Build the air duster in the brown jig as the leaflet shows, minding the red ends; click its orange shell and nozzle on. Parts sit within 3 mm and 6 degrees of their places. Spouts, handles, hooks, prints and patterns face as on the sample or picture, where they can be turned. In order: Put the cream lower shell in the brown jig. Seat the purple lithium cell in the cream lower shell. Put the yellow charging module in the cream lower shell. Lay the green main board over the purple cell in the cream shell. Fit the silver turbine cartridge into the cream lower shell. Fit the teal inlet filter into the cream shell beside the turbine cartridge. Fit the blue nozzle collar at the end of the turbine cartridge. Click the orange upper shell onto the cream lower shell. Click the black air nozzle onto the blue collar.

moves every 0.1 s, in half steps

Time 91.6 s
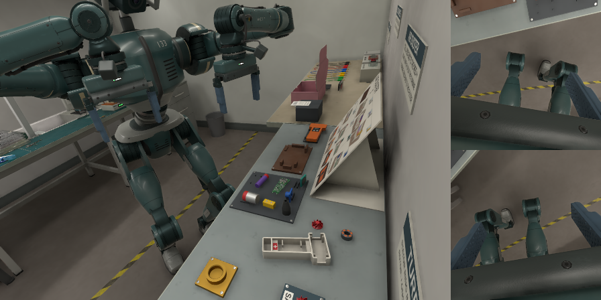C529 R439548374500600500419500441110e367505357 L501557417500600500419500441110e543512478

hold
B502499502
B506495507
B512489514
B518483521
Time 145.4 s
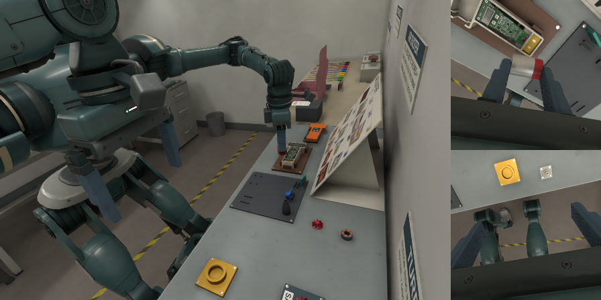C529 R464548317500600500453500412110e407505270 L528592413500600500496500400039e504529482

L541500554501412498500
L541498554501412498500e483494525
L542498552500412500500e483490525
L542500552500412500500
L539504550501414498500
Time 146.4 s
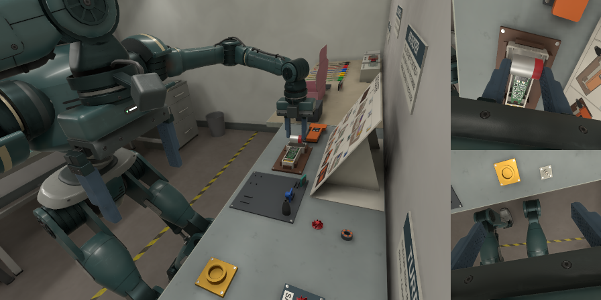C529 R464548316500600500453500412110e407505270 L543597433500600500588500452039e498530490

hold
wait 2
L498502499
L497504500
L497508500
L500510500
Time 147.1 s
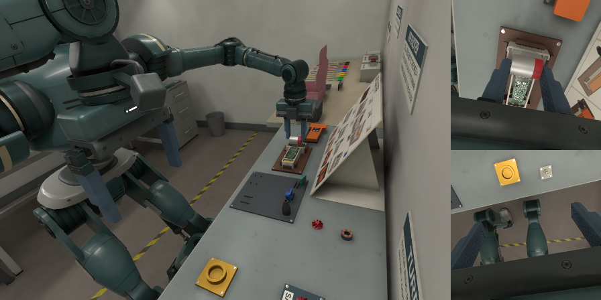C529 R464548316500600500453500412110e407505270 L543598433500600500588500452039e498530490

L500510500
L500510500
L500512500
L500512500
L500510500
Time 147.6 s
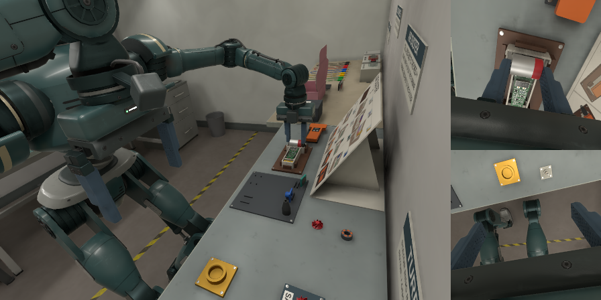C529 R464548316500600500453500412110e407505270 L543601433500600500588500452039e498531490

L500510500
L500510500
L500510500
L500506500
hold
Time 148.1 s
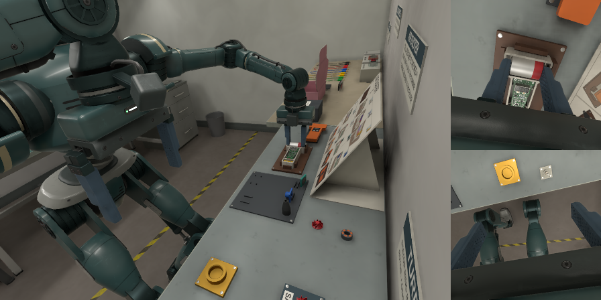C529 R464548316500600500453500412110e407505270 L543603433500600500588500452039e498532490

hold
L500502500500500500510
L500502500500500500508
L500500500
hold
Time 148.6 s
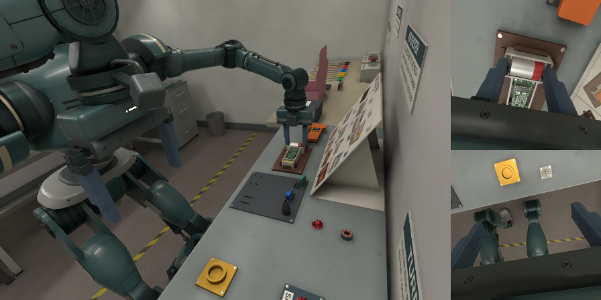C529 R464548316500600500453500412110e407505270 L543604433500600500588500452046e498532490

hold
hold
L500480497
L499462492500504500500
L497460476500526500500
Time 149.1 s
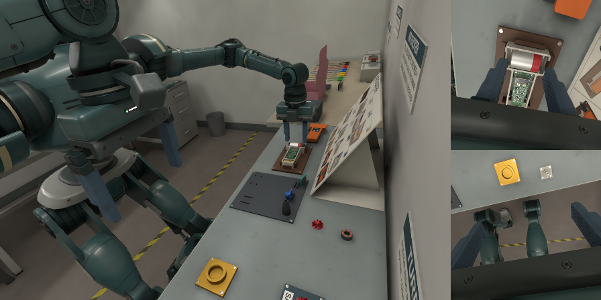C529 R464548316500600500453500412110e407505270 L543600432500600500587500451047e498531490

L494472455500552500500e518492476
L491486437500574500500e526494464
L489494427500584500497e530500452
L489500424500588500500e530502449
L490500423499588502500
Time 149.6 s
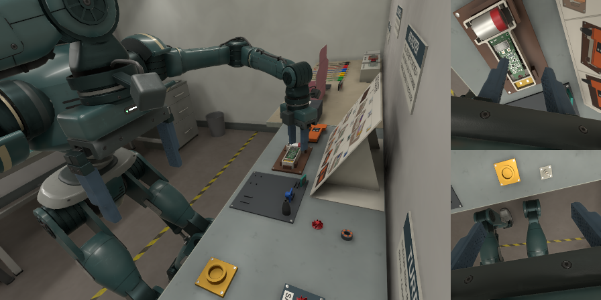C529 R464548316500600500453500412110e407505270 L540596414500600500534500406044e505530480

L490500423499588502500
L487500423500588500500
L489500424500588500500
L489500424500588500497
L490504428500586500500e517500441
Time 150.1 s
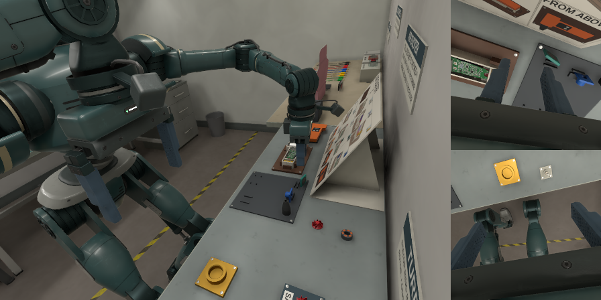C529 R464548316500600500453500412110e407505271 L538596394500600501457500410041e511532465

L491510437498580499500e514498444
L494522458498552499500e507504464
L495530478e503514479
L498524493
L501508498500500500500
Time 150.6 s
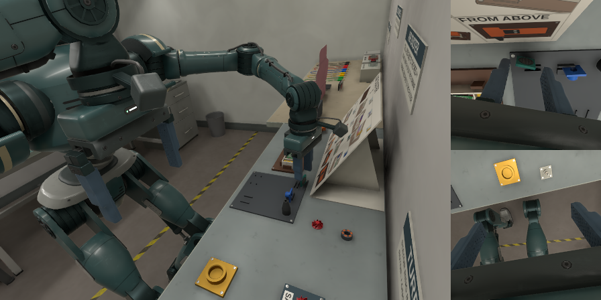C529 R464548316500600500453500412110e407505270 L537601386500600500431500427041e513533456

hold
hold
L500500500500500500495
L499504502
L497510500500498500494
L497512500
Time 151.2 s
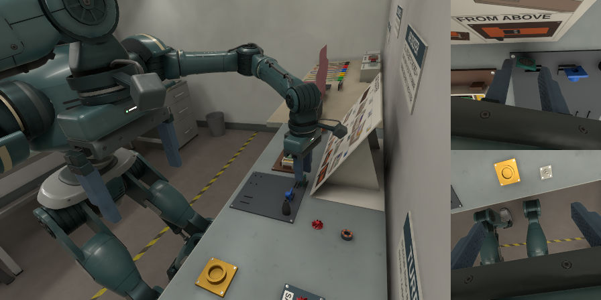C529 R464548316500600500453500412110e407505270 L536602387500600500432500427034e513534456

L500512500
L500512500
L500512500
hold
hold
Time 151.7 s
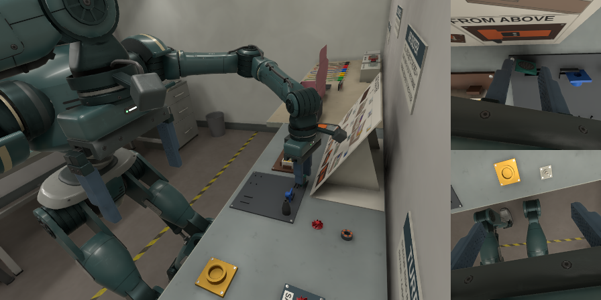C529 R464548316500600500453500412110e407505270 L536605387500600500432500427034e513535455

L500500500500500500490
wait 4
L500500500500500500496
hold
hold
L500482500
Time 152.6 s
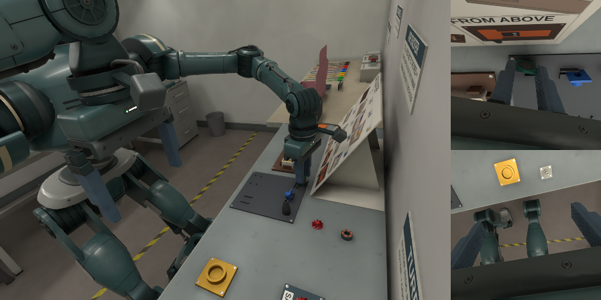C529 R464548316500600500453500412110e407505270 L536605387500600501432501427026e513535455

L500462500
L502444507
L506440518
L513456546500494500500
L523476575499486502500
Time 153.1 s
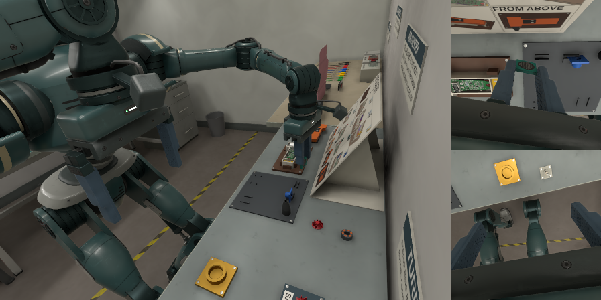C529 R464548316500600500453500412110e407505270 L538593391501600500433501426026e512530460

L529492596499482502500e479490574
L529498601500482500500e476490571
L530500603500482500500e471492570
L530502603502482501500e469496563
L529502596502482501500e469494558
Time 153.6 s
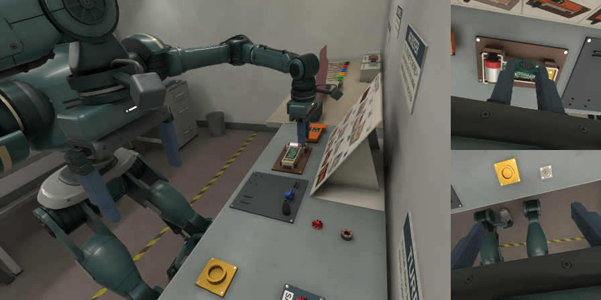C529 R464548316500600500453500412110e407505270 L546592419500600500447500415026e505528479

L525508585501484498500
L516518556501490498500
L508524528
L502520510
hold
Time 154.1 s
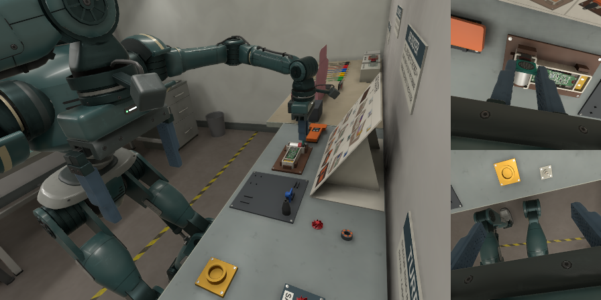C529 R464548316500600500453500412110e407505270 L548596430500600500452501412026e501529486

hold
L500500497
hold
L500504500
L500510500
L500512500500498500500
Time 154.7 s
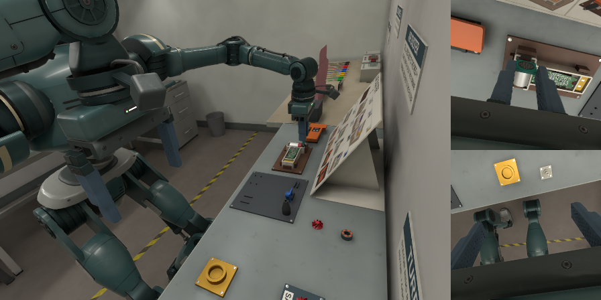C529 R464548316500600500453500412110e407505270 L548597430500600500452500412026e501529486

L500512500
L500512500
L500512500
L500512500
L500512500
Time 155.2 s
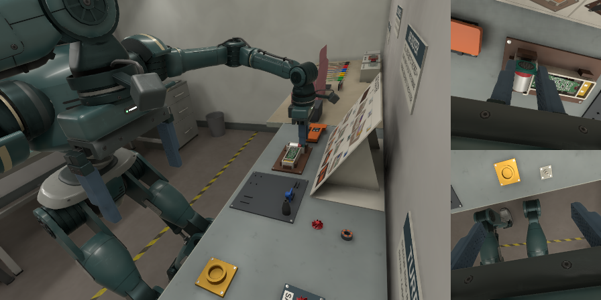C529 R464548316500600500453500412110e407505270 L548600430500600500453500412026e502530485

L500512500
L500512500
L500512500
L500510500
L500506500
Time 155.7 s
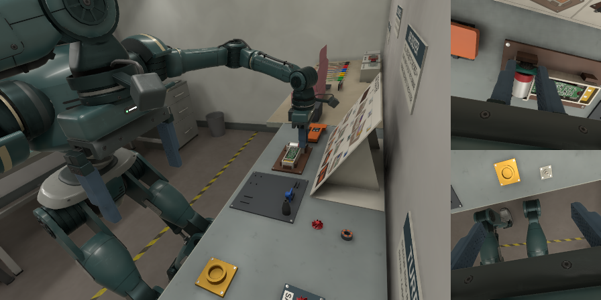C529 R464548316500600500453500412110e407505270 L548603430500600500453501412026e502531485

hold
hold
L500500500500500500510
L500500500500500500509
hold
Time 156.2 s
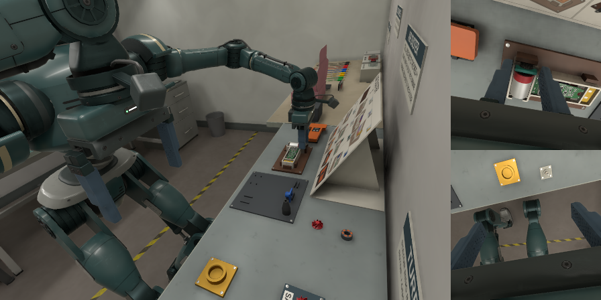C529 R464548316500600500453500412110e407505270 L548603430500600500453501412035e502531485

hold
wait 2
L500480497
L496460489
L483460459
L466474429500500500503
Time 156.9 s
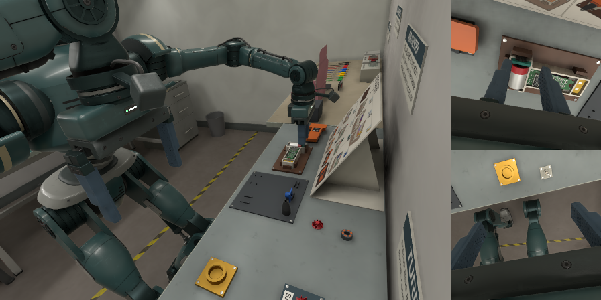C529 R464548317500600500453500412110e407505270 L547598426500600500453500412035e502530484

L457488405e528496453
L454496394
L450500389499498502500
L450500389
L450500389
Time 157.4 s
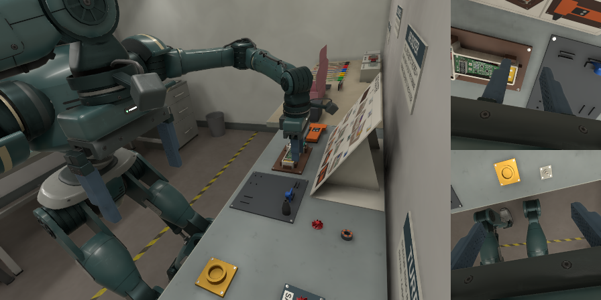C529 R464548316500600500453500412110e407505271 L535596399500600500454500411038e510531468

L452502390500500500503e524504407
L454504394500498500500
L460508405
L473522437
L486530470
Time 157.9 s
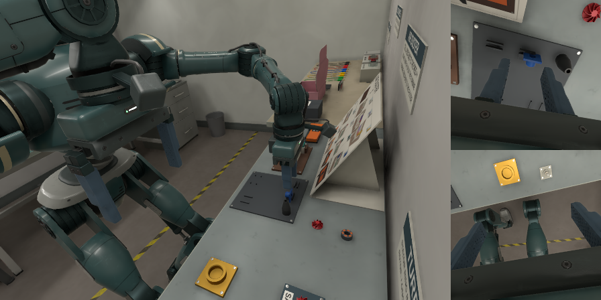C529 R464548316500600500453500412110e407505270 L525598374500600500455500411041e514534447

L495524490
hold
hold
hold
L502500501500500500494
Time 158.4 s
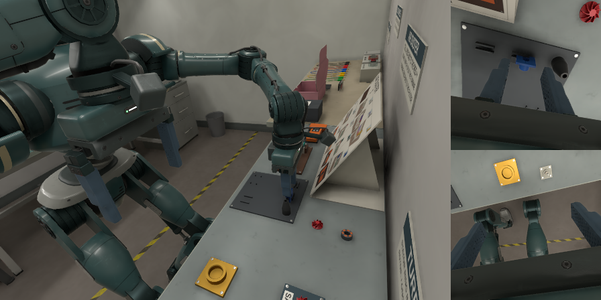C529 R464548316500600500453500412110e407505270 L524601373500600500455500411040e514535446

L502504501
L502510501
L502512501
L500512500
L500512500
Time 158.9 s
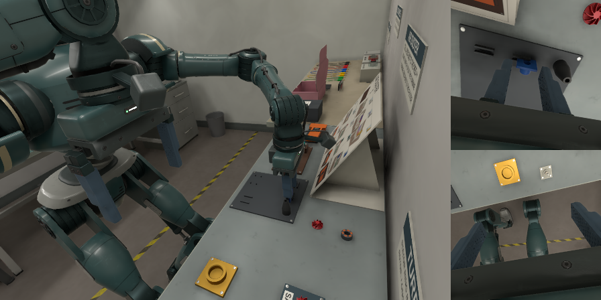C529 R464548316500600500453500412110e407505270 L525603373500600500455500411035e514536446

L499512502
hold
L500502500
hold
L500500500500500500488
hold
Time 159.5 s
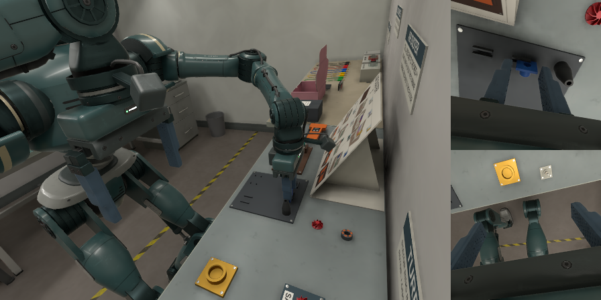C529 R464548316500600500453500412110e407505270 L524605373500600500455500411033e513537446

L500500500
hold
hold
L500500500500500500496
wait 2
L500480500
L500458503
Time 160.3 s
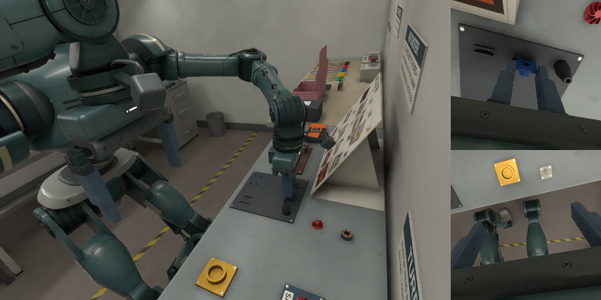C529 R464548316500600500453500412110e407505270 L525602374500600500455500411026e513536446

L504440511e504468514
L506440526e502466528
L513458559e497474556
L520482591500502500500e488488585
L524496610e479492601
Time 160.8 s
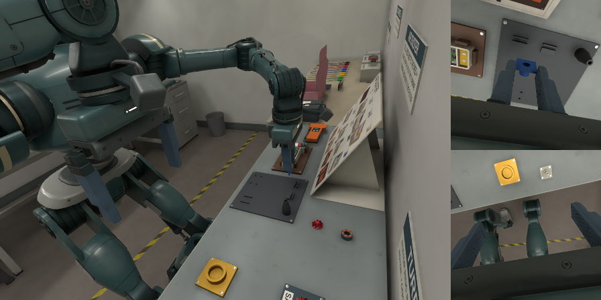C529 R464548316500600500453500412110e407505270 L528592388500600500454500411026e513530458

L523498615
L523500615
L524500613
L526502614502502501500
L524502613
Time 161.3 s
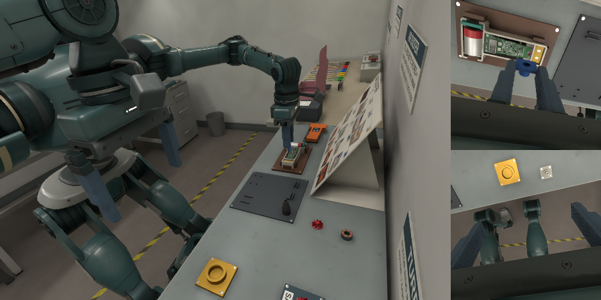C529 R464548316500600500453500412110e407505270 L534592418500600500453500412026e503529483

L522502609
L520504596
L515516566
L508528533
L502522513
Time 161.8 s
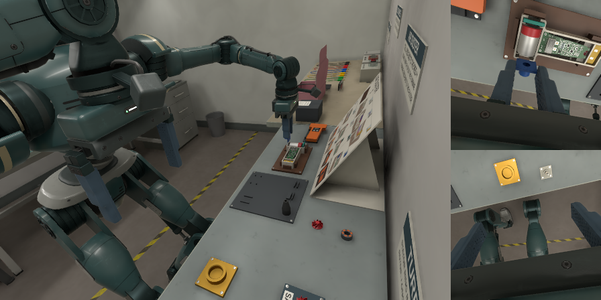C529 R464548316500600500453500412110e407505270 L537596436500600500453500412026e494528495

hold
L500500500
hold
hold
L498504499
L499510502500502500500
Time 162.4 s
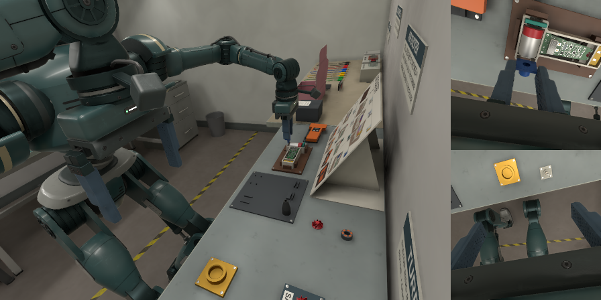C529 R464548316500600500453500412110e407505270 L537597436500600500453500412026e494529495

L499512502
L500512500
L500512500
L500512500
L500512500e503496497
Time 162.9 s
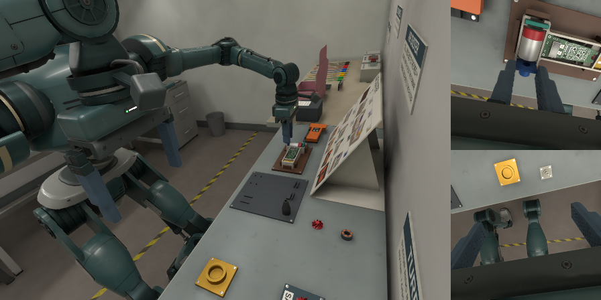C529 R464548316500600500453500412110e407505270 L537600436500600500452500412026e494529495

L500512500
L500510500
L500512500
L500512500
L500512500
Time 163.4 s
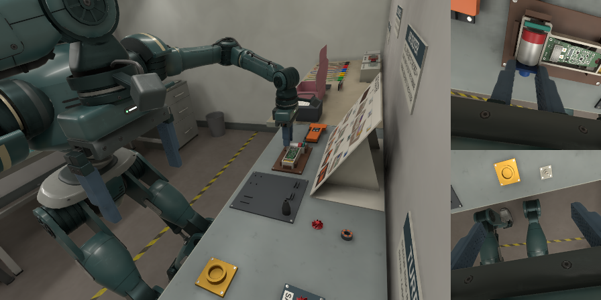C529 R464548316500600500453500412110e407505270 L537603436500600500452500412026e495529494

hold
hold
hold
L500500500500500500510
L500500500500500500509
